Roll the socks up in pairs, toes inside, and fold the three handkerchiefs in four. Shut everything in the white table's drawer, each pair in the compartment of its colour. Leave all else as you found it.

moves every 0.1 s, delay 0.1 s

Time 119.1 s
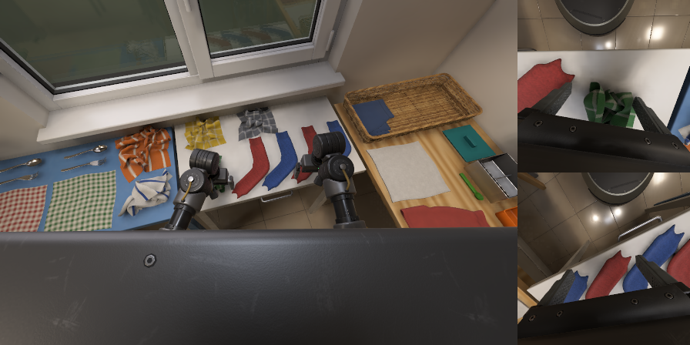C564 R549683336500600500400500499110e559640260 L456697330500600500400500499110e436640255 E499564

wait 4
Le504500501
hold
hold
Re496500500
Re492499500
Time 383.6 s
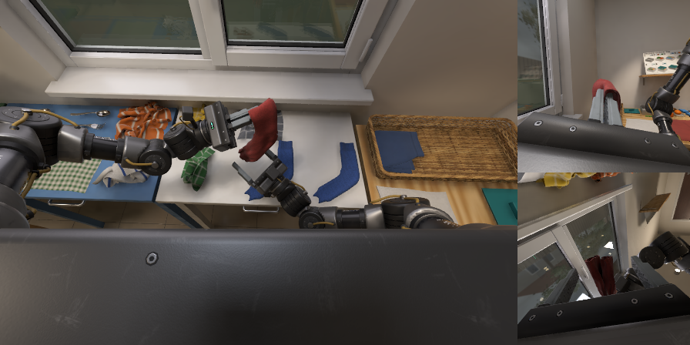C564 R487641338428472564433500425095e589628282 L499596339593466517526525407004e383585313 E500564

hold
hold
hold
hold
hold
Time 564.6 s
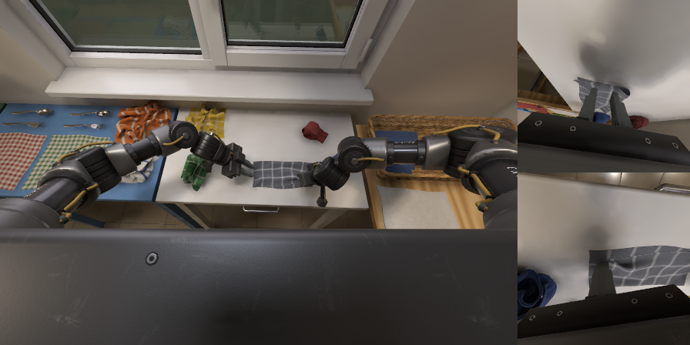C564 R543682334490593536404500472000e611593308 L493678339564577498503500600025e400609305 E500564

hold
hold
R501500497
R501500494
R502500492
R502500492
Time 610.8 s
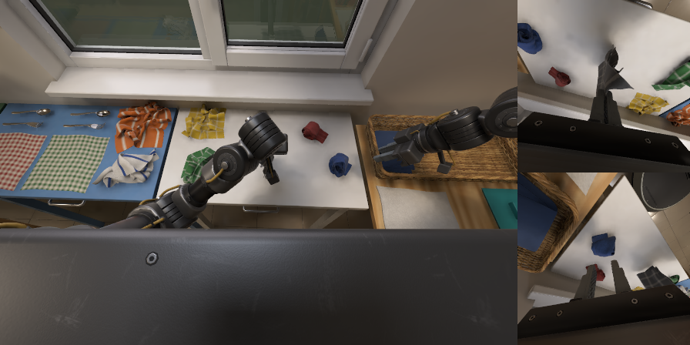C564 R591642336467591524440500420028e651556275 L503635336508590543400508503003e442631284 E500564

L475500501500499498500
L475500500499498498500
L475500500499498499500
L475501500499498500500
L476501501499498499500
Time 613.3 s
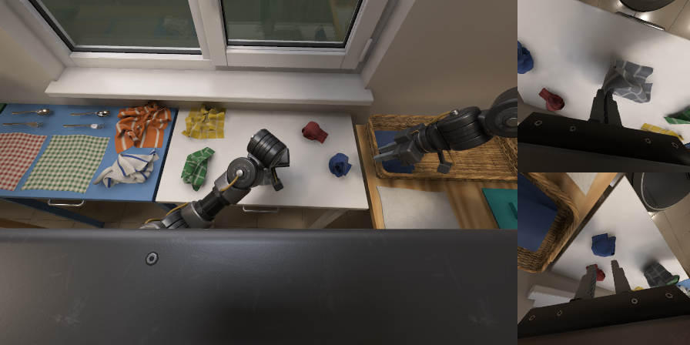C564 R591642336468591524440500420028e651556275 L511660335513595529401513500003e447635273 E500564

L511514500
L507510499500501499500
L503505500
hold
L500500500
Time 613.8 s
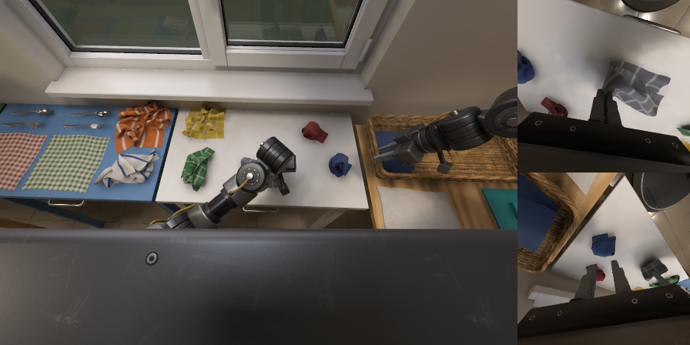C564 R591642336468591524440500420028e651556275 L516667335514595528401514502003e450635272 E500564

hold
hold
L495494500
L489487500501501500500
L486480500
L485475501
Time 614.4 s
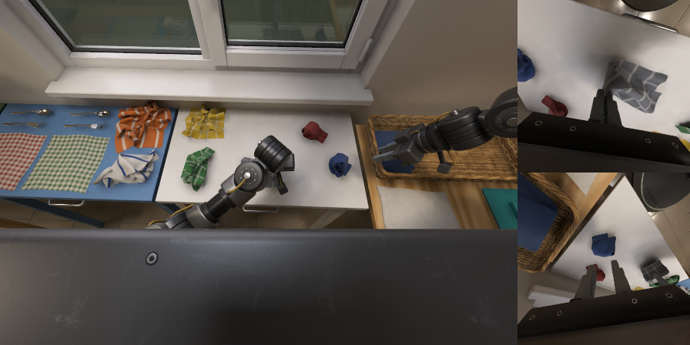C564 R591642336467591524440500420028e651556275 L515665335514595529401514503003e448635272 E500564

L487471501501500500500
L491469500502500500500
L494469500503499500500
L496469500504499500500
L501470501505499500500
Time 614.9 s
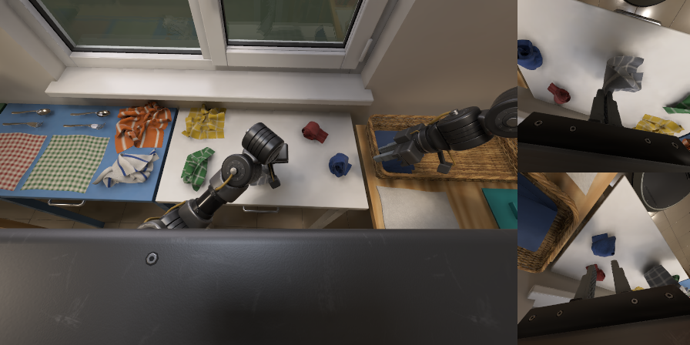C564 R591642336467591524440500420028e651556275 L508649335515594532401514504003e446634275 E500564

L507471501505499500500
L515477501505499500500
L519485500505499500500
L510500500500499502500
L495513500496499503500
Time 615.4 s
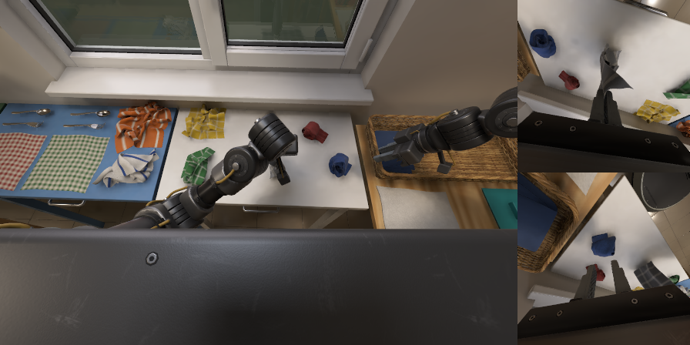C564 R591642336468591524440500420028e651556275 L513636335514590541401514503003e447630285 E500564

L483520500494498503500
L475520501494499503500
L473519501495500503500
L473519501496500503500
L474519501497500503500
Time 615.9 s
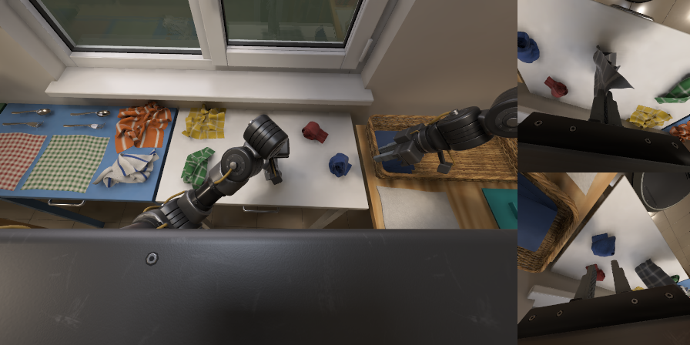C564 R592642336468591524440500420028e651556275 L505645336508594533400508500003e445632280 E500564

L475520501497501503500
L475521501497501503500
L477523500497501503500
L478524501497502504500
L479524501498502503500
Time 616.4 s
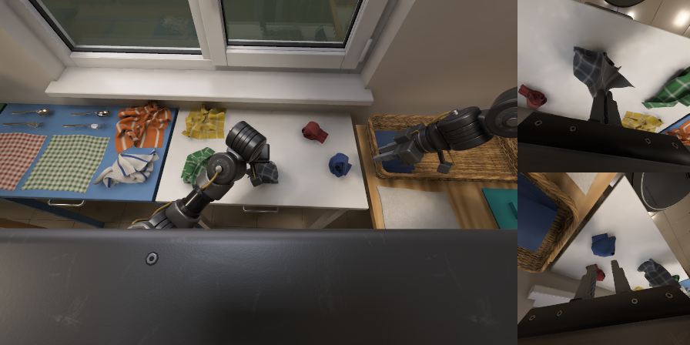C564 R591642336468591524440500420028e651556275 L492656336503596527400503502003e438636273 E500564

L480524501499501502500
L480525500
L482525500
L483526500
L484527501500500500500
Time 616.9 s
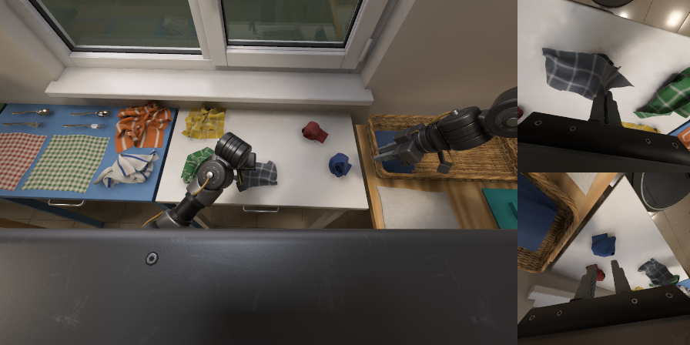C564 R591642336468591524440500420028e651556275 L481669337501597525400500503003e432638267 E500564

L486527501
L489521500
L492515500
L496508500
hold
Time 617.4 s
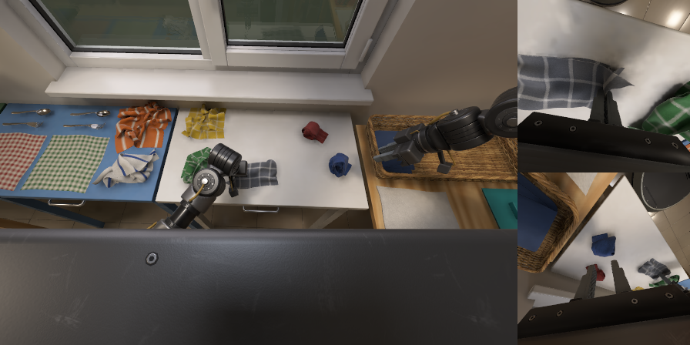C564 R591642336468591524440500420028e651556275 L475682337501597525400500504003e430639261 E500564

hold
hold
hold
L500500500500500500490
L500501500
L499502500500500500510
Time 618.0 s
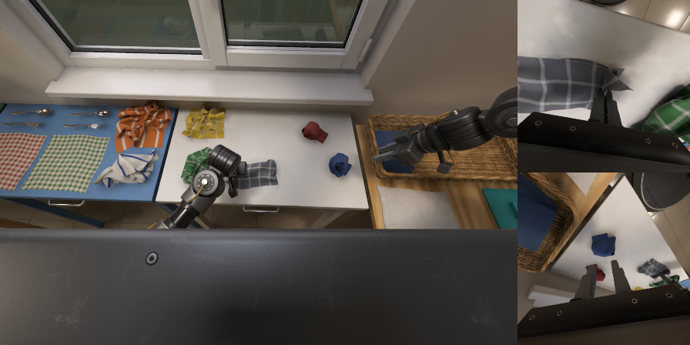C564 R591642336468591524440500420028e651556275 L474682337501597525400500504003e430640260 E500564

L498501500500500500507
L496500500500500500514
L495500500
L496500500500500500507
L496501500
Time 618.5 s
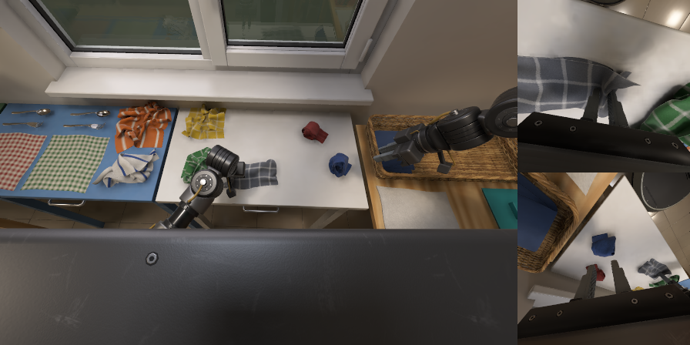C564 R591642336468591524440500420028e651556275 L473683337501597525400500504017e429640260 E500564

L496501501500500500507
L496501501
L496502500500500500507
L496502500
L496501500500500500506
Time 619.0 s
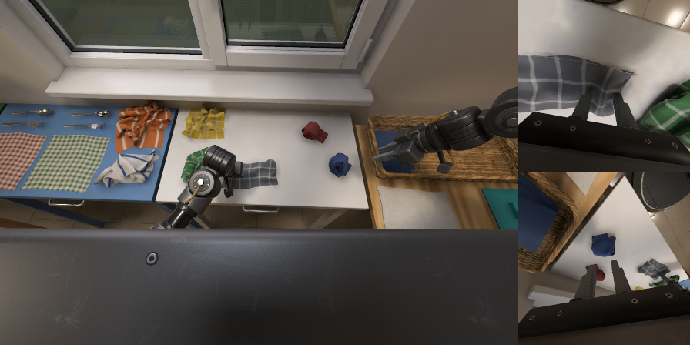C564 R591642336468591524440500420028e651556275 L471683338501597525400500504037e429640259 E500564

L495502500
L495502500500500501507
L495501500
L496502500
hold
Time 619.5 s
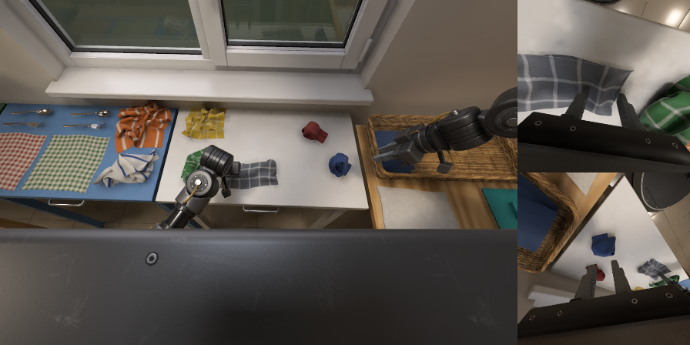C564 R591642336468591524440500420028e651556275 L469683338501597525400500504050e429640258 E500564

hold
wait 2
L499495500499500500503
L500487500499500500508
L502479500499499500500
L503476500499499500506
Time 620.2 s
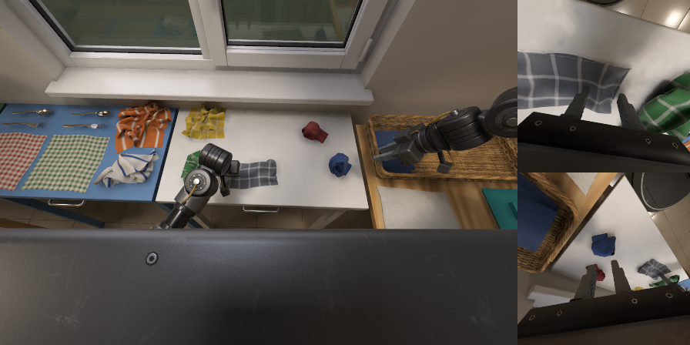C564 R591642336468591524440500420028e651556275 L469680338501597524400500504058e429640258 E500564

L510477501498500500500
L517480502498500500506
L523485502498500500500
L525489502498500500507
L526492501
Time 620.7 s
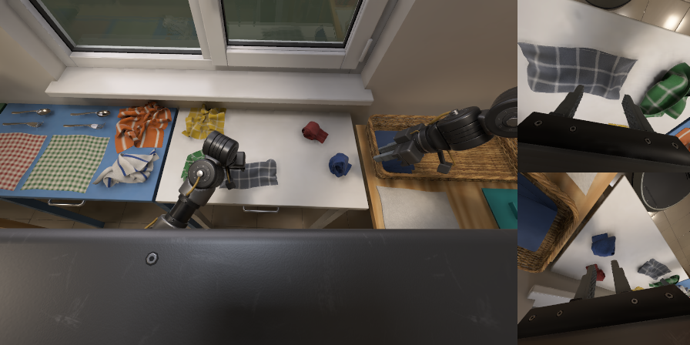C564 R591642336468591524440500420028e651556275 L475670338501598522400500503070e433639264 E500564

L526494500500500500503
L521497500
L515498500
L507499500
hold
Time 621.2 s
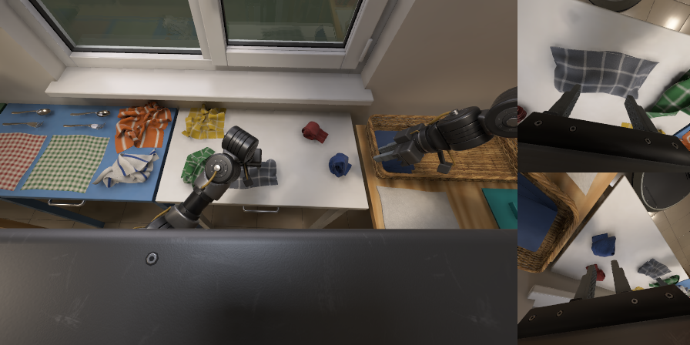C564 R591642336468591524440500420028e651556275 L487667338501598521400500503080e439637270 E500564

hold
hold
R489502501500503500503 L491496501502502500495
R476504501500507500508 L481491503504505500487
R464506502500510500500e490505524 L471487506506508499500
